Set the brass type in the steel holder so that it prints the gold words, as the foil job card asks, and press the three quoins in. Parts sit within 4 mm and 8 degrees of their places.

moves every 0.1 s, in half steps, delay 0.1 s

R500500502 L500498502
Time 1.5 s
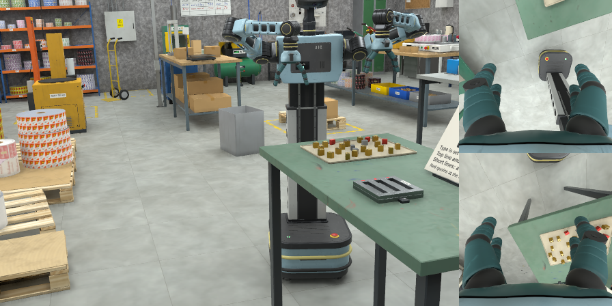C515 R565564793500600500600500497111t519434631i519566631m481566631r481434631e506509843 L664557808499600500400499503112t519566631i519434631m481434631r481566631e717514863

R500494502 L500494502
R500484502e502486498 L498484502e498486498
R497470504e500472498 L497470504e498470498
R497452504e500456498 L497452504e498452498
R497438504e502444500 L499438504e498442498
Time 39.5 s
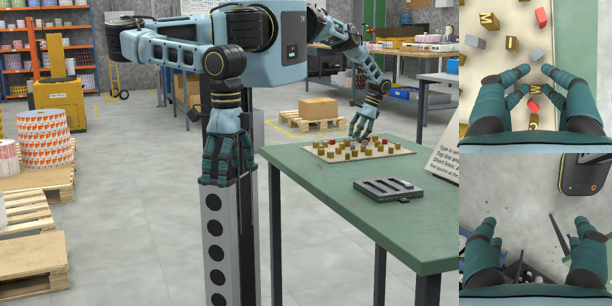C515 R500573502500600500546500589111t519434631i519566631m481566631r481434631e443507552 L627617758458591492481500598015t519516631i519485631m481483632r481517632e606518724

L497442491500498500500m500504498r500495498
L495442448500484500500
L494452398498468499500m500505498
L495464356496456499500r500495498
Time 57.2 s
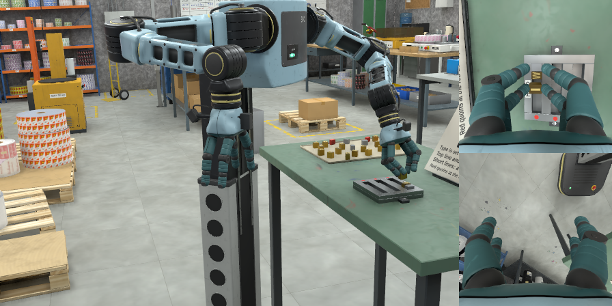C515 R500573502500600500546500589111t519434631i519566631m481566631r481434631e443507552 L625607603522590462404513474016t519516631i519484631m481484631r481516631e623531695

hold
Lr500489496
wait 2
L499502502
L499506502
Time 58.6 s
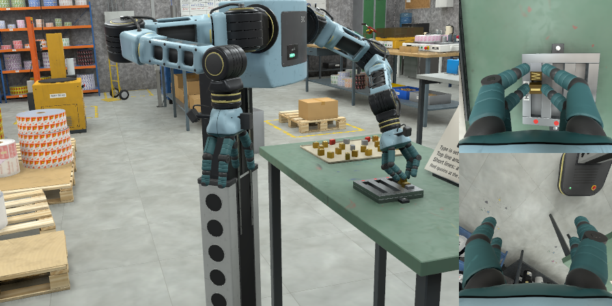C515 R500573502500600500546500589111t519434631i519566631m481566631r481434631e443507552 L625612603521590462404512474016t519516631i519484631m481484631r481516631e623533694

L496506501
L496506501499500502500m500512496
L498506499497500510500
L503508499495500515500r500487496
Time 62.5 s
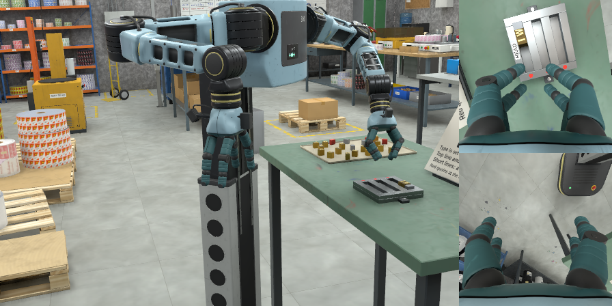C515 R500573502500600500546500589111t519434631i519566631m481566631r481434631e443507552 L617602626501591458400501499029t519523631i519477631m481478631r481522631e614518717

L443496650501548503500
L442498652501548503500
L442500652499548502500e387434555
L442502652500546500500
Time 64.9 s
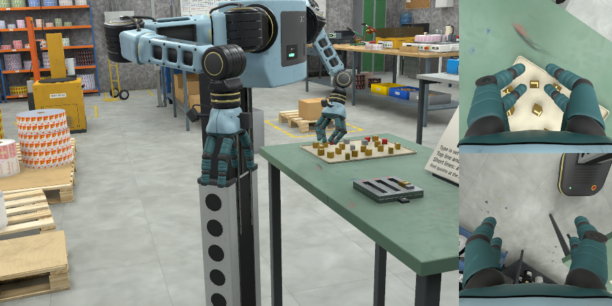C515 R500573502500600500546500589111t519434631i519566631m481566631r481434631e443507552 L588606703472591469427500569029t519523631i519477631m481478631r481522631e569491738

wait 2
L503518499
L504536499499498502500
L504550499
L504552501
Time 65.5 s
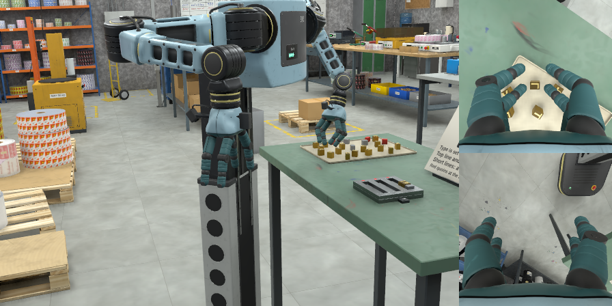C515 R500573502500600500546500589111t519434631i519566631m481566631r481434631e443507552 L588609702471591469427500568029t519523631i519477631m481478631r481522631e571492738

L502544501
L502532501
L500520500
hold
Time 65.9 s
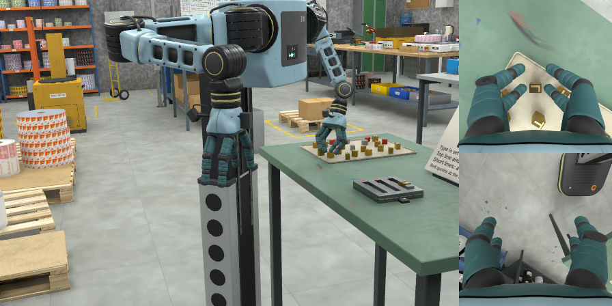C515 R500573502500600500546500589111t519434631i519566631m481566631r481434631e443507552 L588616703471590469427500568029t519523631i519477631m481478631r481522631e577497738

hold
Lt500494500i500505500m500504500r500495500
hold
Lt500494500i500505500m500504500r500495500
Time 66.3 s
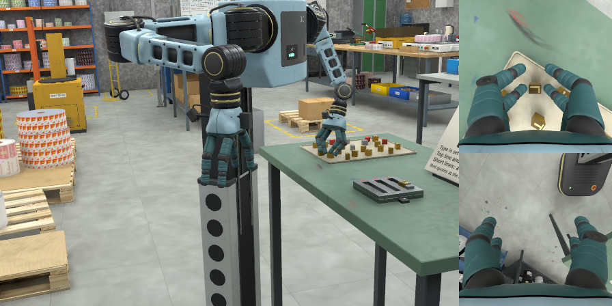C515 R500573502500600500546500589111t519434631i519566631m481566631r481434631e443507552 L588617703471590469427500568024t519520631i519479631m481479631r481520631e578498738

Li500504500m500504500r500496500
Lt500495498i500508498m500507498r500492498
Lt500490496i500515494m500515495r500485494
Lt500501500i500500501m500502500r500499500
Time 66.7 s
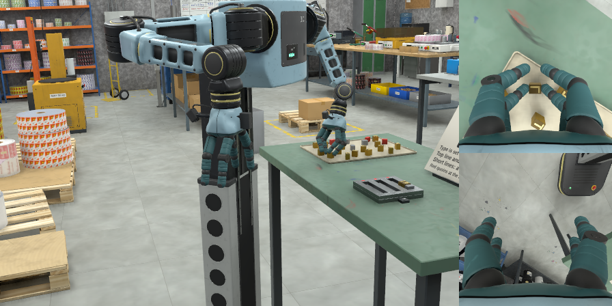C515 R500573502500600500546500589111t519434631i519566631m481566631r481434631e443507552 L588617703471590469427500568011t519513630i519486630m481483631r481516631e578498738

Li500496502m500502501
hold
Lm500503500r500498500
Li500498500m500504499
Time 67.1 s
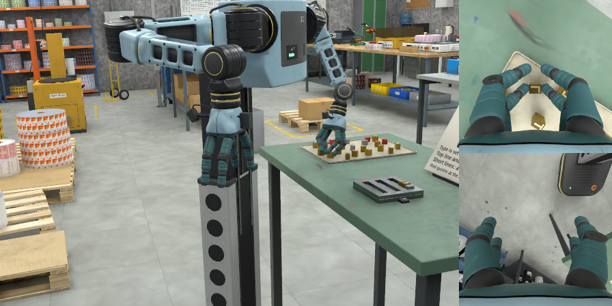C515 R500573502500600500546500589111t519434631i519566631m481566631r481434631e443507552 L588617703471591469427500568014t519515631i519485631m481483632r481517632e578498738

hold
Lm500504499r500497499
L500498500
L500488500m500505499r500496499
L500476500m500505498
L501456498
L502444492502498501500m500505498r500495498
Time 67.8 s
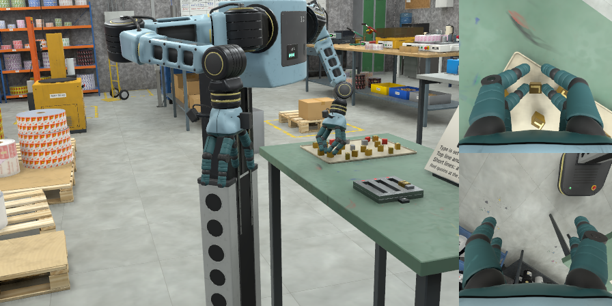C515 R500573502500600500546500589111t519434631i519566631m481566631r481434631e443507552 L588616703471590469427500568015t519515631i519484631m481483632r481517632e577497738

L521442454501486498500
L543450411499470497500m500505498e492488500
L561462372497458495500r500494498e517508499
L569472354495452494500e539522497
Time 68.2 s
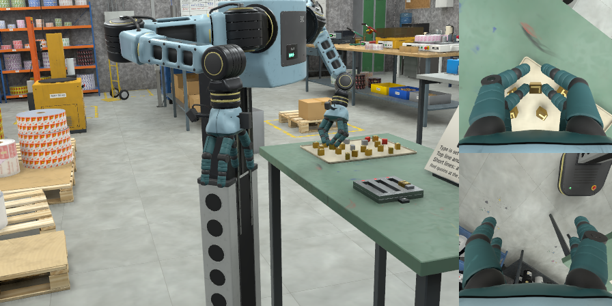C515 R500573502500600500546500589111t519434631i519566631m481566631r481434631e443507552 L591607698474591468423500564015t519516631i519484631m481484631r481517631e573492738

L569480346495448494500m500506498e556534494
L568486341495448494500
L567490339496446492500r500493498
L564492336496446492500
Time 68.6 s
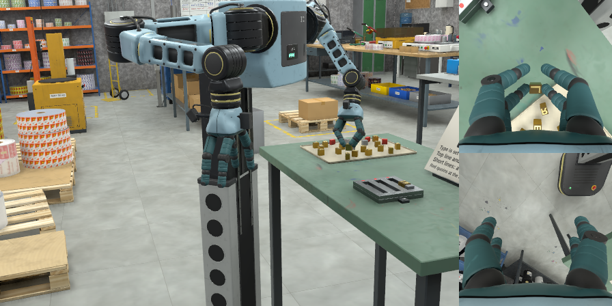C515 R500573502500600500546500589111t519434631i519566631m481566631r481434631e443507552 L602604675486591461409503541015t519516631i519484631m481484631r481517631e580497737

L561494332496446492500
L557496331497446491500
L553500330497446491500m500507498r500492497
L551502329497444489500
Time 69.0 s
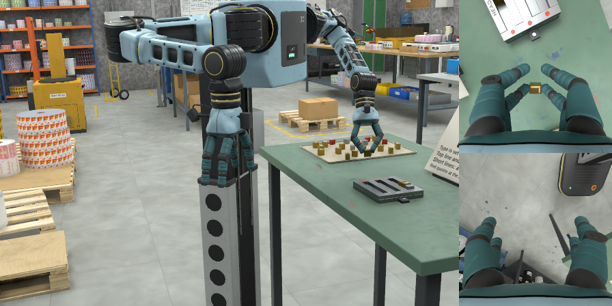C515 R500573502500600500546500589111t519434631i519566631m481566631r481434631e443507552 L612603649500591459401506514015t519516631i519484631m481484631r481517631e597508731

L547508328497444491500e621586366
L545510330497446491500e607584351
L536516350496460492500e581570360
L527518381498474493500
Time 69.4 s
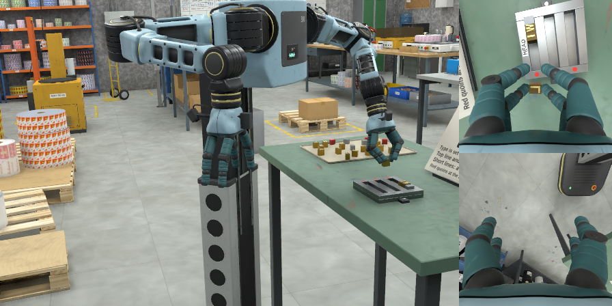C515 R500573502500600500546500589111t519434631i519566631m481566631r481434631e443507552 L620605623515591461402510485015t519516631i519484631m481483631r481516631e617521713

L516514423m500508497
Lr500492497
Lm500509497
hold
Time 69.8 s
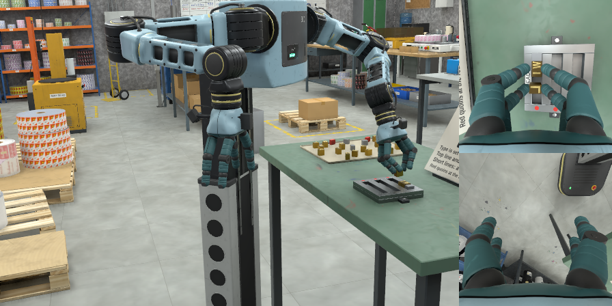C515 R500573502500600500546500589111t519434631i519566631m481566631r481434631e443507552 L624607608522590462404512474015t519516631i519484631m481483631r481516631e624528698

hold
Lr500491497
Lm500509497
Lr500491498
hold
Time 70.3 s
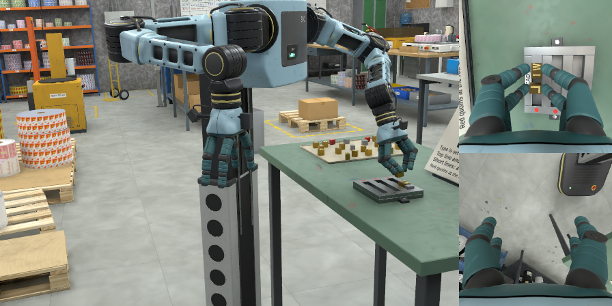C515 R500573502500600500546500589111t519434631i519566631m481566631r481434631e443507552 L624607607522590462404513474015t519516631i519484631m481483631r481516631e624528697

L499500504m500510497
Lr500490497
hold
hold
hold
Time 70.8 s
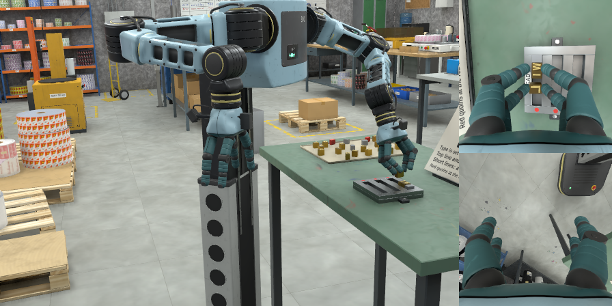C515 R500573502500600500546500589111t519434631i519566631m481566631r481434631e443507552 L624607608522590462404513474015t519516631i519484631m481484631r481516632e624528697

L499504502r500490496
L500508500499502502500
L500512500499504502500m500511496
L500514500r500490496
L500514500500504500500
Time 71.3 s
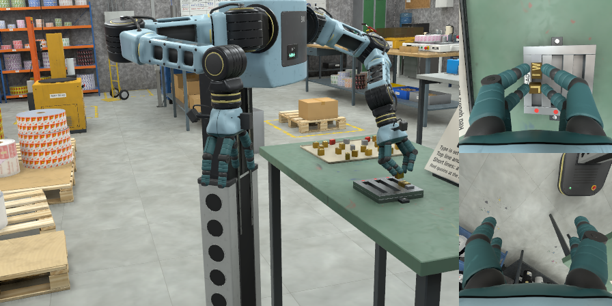C515 R500573502500600500546500589111t519434631i519566631m481566631r481434631e443507552 L624608607522590462404512475015t519516631i519484631m481483631r481516631e624528697

L497514501
L499514502
L499512502r500489496
L497510501
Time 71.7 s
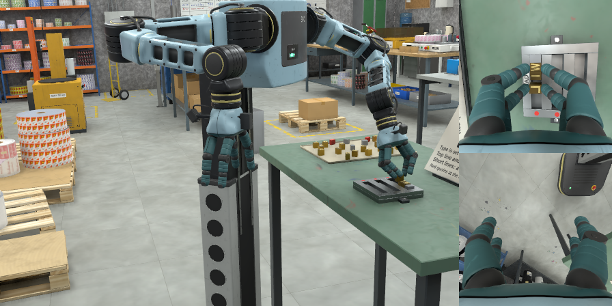C515 R500573502500600500546500589111t519434631i519566631m481566631r481434631e443507552 L624611607521590462404512476015t519516631i519484631m481484631r481516631e624529697

L494506500m500512496
L492506500499500502500
L498506499498500508500m500512495
L503508499496500513500
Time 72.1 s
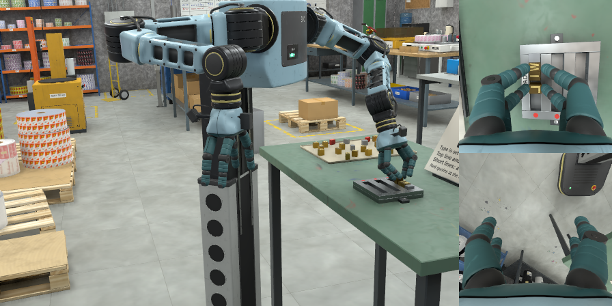C515 R500573502500600500546500589111t519434631i519566631m481566631r481434631e443507552 L623612607520590462404512476015t519516631i519484631m481484631r481516631e623530696

L507508498494500519500
L508508496494500519500
Lr500489495
L503502497498500508500m500513495
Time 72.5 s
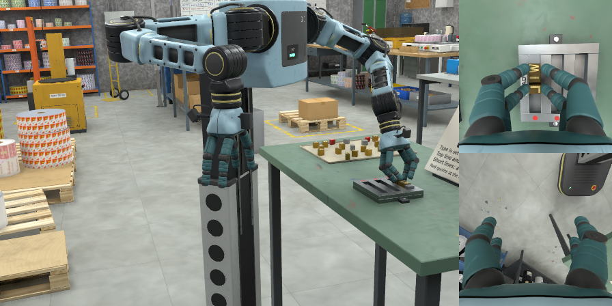C515 R500573502500600500546500589111t519434631i519566631m481566631r481434631e443507552 L624614607514590460403505476015t519516631i519484631m481484631r481516631e624529696

hold
L500500500
hold
Lm500513496
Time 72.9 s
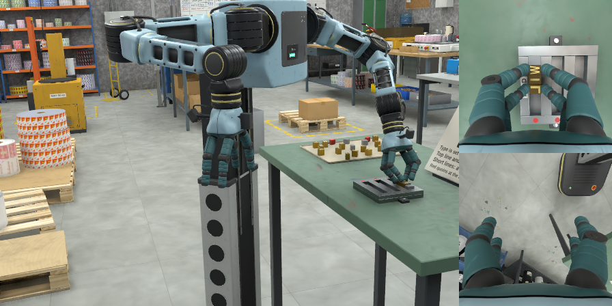C515 R500573502500600500546500589111t519434631i519566631m481566631r481434631e443507552 L625614606510591459403500476015t519516631i519484631m481484631r481516631e624529696

Lt500507500i500493500m500506497r500495497
Lm500505497r500497497
Lm500504497r500498497
Lm500503497r500498498
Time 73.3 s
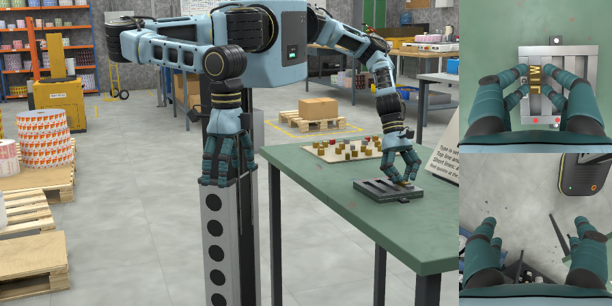C515 R500573502500600500546500589111t519434631i519566631m481566631r481434631e443507552 L625614606510591459403500476024t519521631i519480631m481483630r481517630e624529696

Lm500502498r500499499
Lm500501499r500499500
Lm500499500r500501500
hold
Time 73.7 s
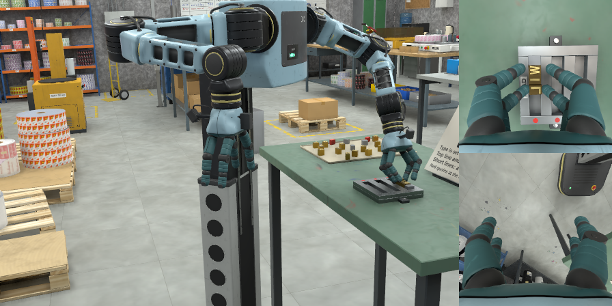C515 R500573502500600500546500589111t519434631i519566631m481566631r481434631e443507552 L625614606510591459403500476029t519522631i519477631m481483629r481518629e624529696

Lm500498501r500502501
Lm500498501r500503501
Lm500497501r500503501
L499498502m500497501r500503501
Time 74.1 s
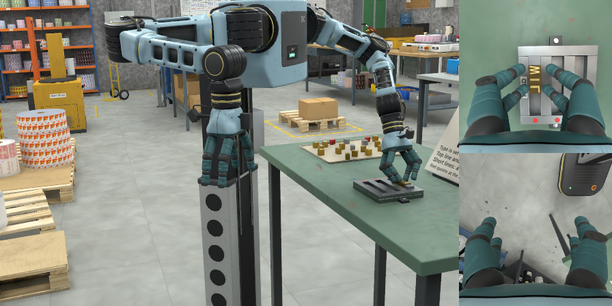C515 R500573502500600500546500589111t519434631i519566631m481566631r481434631e443507552 L625614606510591459403500476029t519522631i519477631m481481630r481520630e624529696

L499490502m500497501
L499478502
L499460502
L501448511
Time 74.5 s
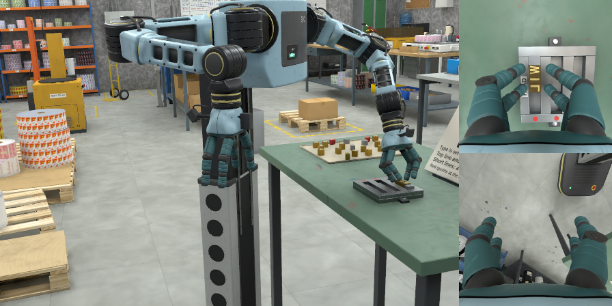C515 R500573502500600500546500589111t519434631i519566631m481566631r481434631e443507552 L625612606510591459403500476029t519522631i519477631m481478631r481522631e624528697

L505446550500508500500e489452555
L513452598500518500500
L519464640500526500500
L521476662499530502500
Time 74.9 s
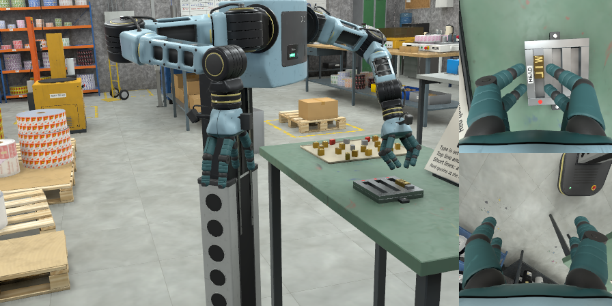C515 R500573502500600500546500589111t519434631i519566631m481566631r481434631e443507552 L626605615508591458402500481029t519523631i519477631m481478631r481522631e622522704

L520484670499530502500
L521488668499530502500
L523492668500530500500
L525494669500530500500
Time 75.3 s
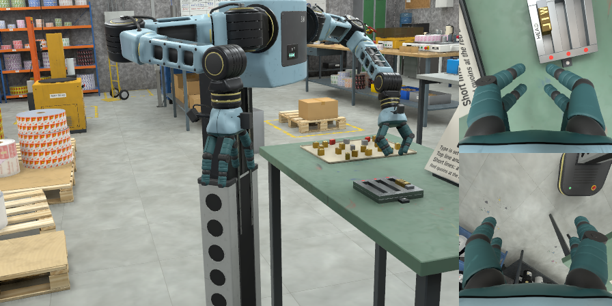C515 R500573502500600500546500589111t519434631i519566631m481566631r481434631e443507552 L629602641501591458400500497029t519523631i519477631m481478631r481522631e609512723

L525496669500532500500
L524498671500532500500
Re502500501 L524500671500532500500e434480532
L524502673500530500500
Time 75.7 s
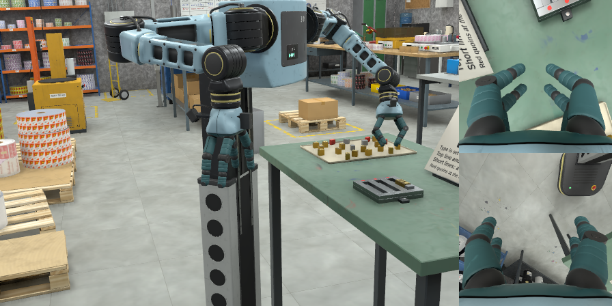C515 R500573502500600500546500589111t519434631i519566631m481566631r481434631e443507552 L633601667494591458401500514029t519523631i519477631m481478631r481522631e595506732

L524506671500530500500
L522508670500530500500
L525512669500530500500
L523516667500530500500
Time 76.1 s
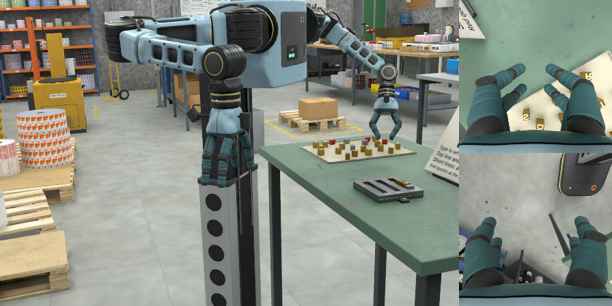C515 R500573502500600500546500589111t519434631i519566631m481566631r481434631e443507552 L636602693488590459405500530029t519523631i519477631m481478631r481522631e588504735

L521520647502522501500
L517522619
L510518576503506499500
hold
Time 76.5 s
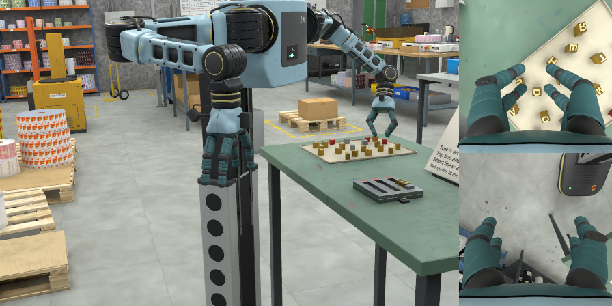C515 R500573502500600500546500589111t519434631i519566631m481566631r481434631e443507552 L639605714483590460408500540029t519523631i519477631m481478631r481522631e590506734

L502504515
L501500504
hold
hold
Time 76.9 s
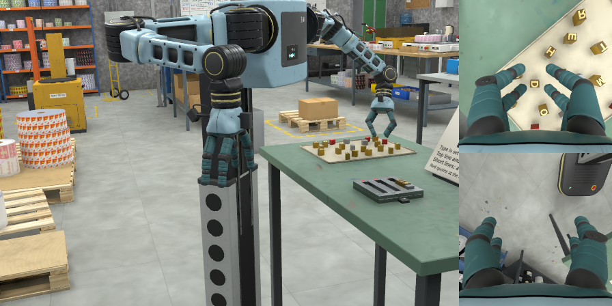C515 R500573502500600500546500589111t519434631i519566631m481566631r481434631e443507552 L640606719483591461409501541029t519523631i519477631m481478631r481522631e592506734

hold
hold
L499500497
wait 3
L501518498499500502500
L503538499
L503552499
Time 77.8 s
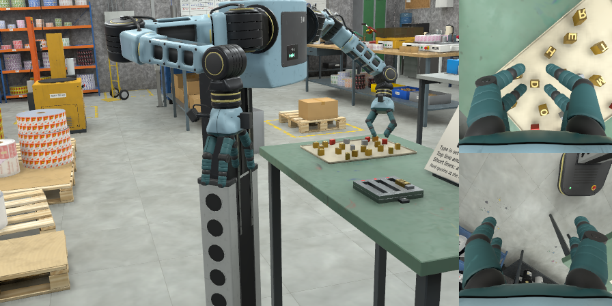C515 R500573502500600500546500589111t519434631i519566631m481566631r481434631e443507552 L640606719483591461409501541029t519523631i519477631m481478631r481522631e592506734

L503554499
L500544500502498501500
L498534499
hold
